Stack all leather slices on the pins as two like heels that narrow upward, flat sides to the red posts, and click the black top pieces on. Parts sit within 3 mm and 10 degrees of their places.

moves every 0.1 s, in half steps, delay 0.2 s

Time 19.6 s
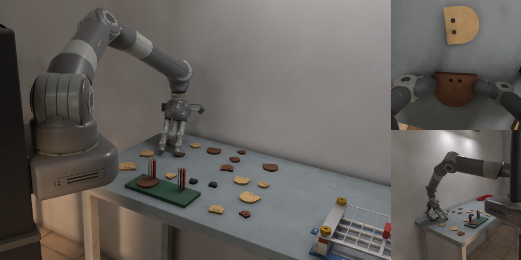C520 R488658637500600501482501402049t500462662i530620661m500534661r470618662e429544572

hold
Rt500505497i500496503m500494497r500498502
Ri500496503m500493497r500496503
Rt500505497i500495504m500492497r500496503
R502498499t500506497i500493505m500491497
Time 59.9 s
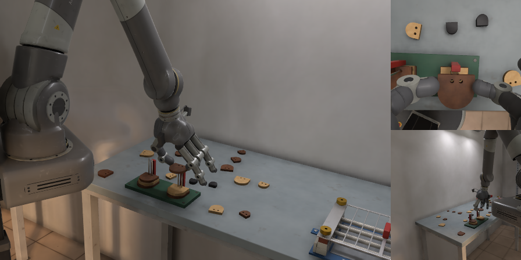C520 R494637535518596523586496449043t500466659i530595676m500532661r470594677e436484506

R500512500
R500508500
hold
R500500500
hold
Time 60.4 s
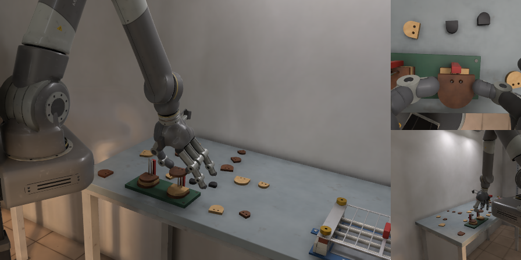C520 R494639535518596523586496449043t500466659i530595676m500532661r470594677e438485507

hold
R500522500
R500546500
R500556500
R500552500t500507497m500489496
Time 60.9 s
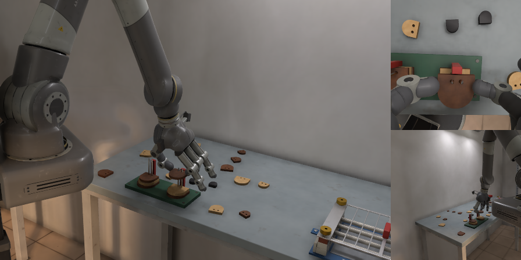C520 R494643535518596523586496449043t500466659i530595676m500532661r470594677e440486509

R500534500t500508496m500488495
R500514500t500506497m500490496
Rt500502499m500496499
Rt500499500m500501500
Rt500498500m500502500
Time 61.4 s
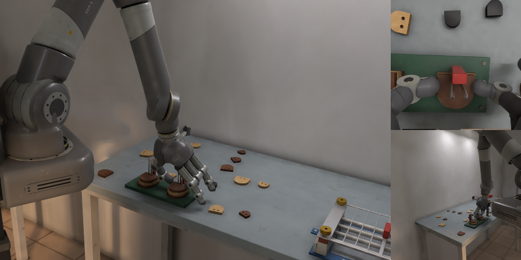C520 R494652535518596523586496449043t500466659i530594676m500532661r470594677e446494519

Rt500496500m500504501
Rt500495502i500506497m500504502r500506497
Ri500517491r500516491
R500496500t500498501i500517491r500520488
R500478500i500516490r500520488
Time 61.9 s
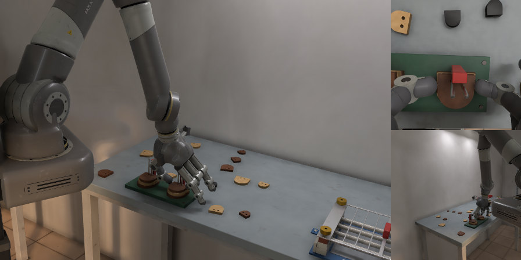C520 R494652535518596523586496449050t500462659i530598675m500536662r470597675e446494520

R500460500i500513490m500500499r500515489
R502450499500496500500i500511491r500510492
R504446502500490500500t500501500i500508493e473468451
R505444504500488500500
R504446502500488500500r500502499
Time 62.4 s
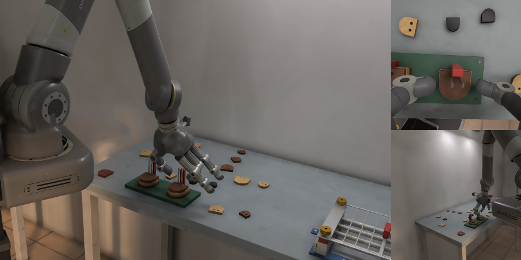C520 R494643535518595524587496451052t500461660i530621660m500536662r470622659e443488510

R515450507498468501500i500501499
R530456516497438502500
R543464519492420503500
R552478525490408502500
R556490532488402501500
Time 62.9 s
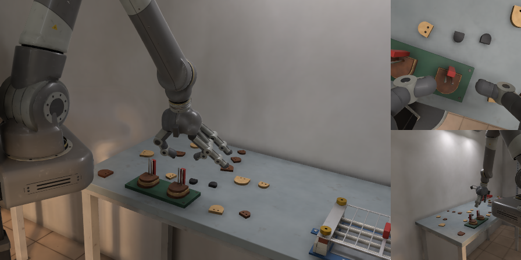C520 R499629538508596527599496485051t500462660i530624657m500536662r470625657e437483502

R560504534487402499500
R559512532488402496500e557548551
R556516532491402494500e552548547
R553520534492402491500e548544537
R553524534493402490500e544542528
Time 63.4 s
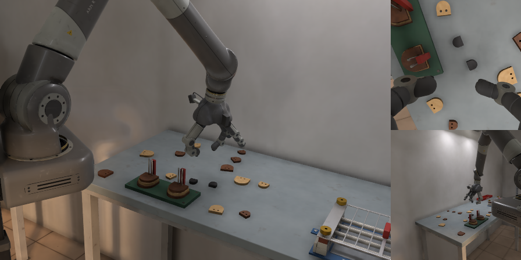C520 R514629546489599513571499571051t500462660i530624657m500536662r470625657e452492512

R552528532496404488500e539540521
R551530531498402487500e535534515
R549530529501402487500e535528508
R548532527504402488500e538528498
R548534527506402491500e543530492
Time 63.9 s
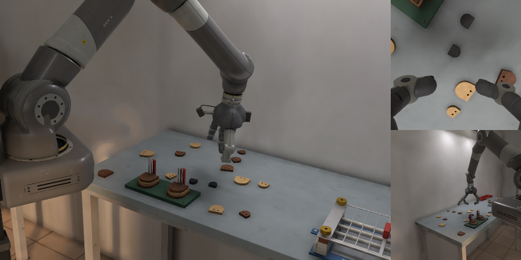C520 R529636555494600499483500599051t500462660i530624657m500536662r470625657e464504520

R549538529505400494500e550538492
R551542528503410498500e553546495
R543544524502438499500
R533538519502466499500
R517520510
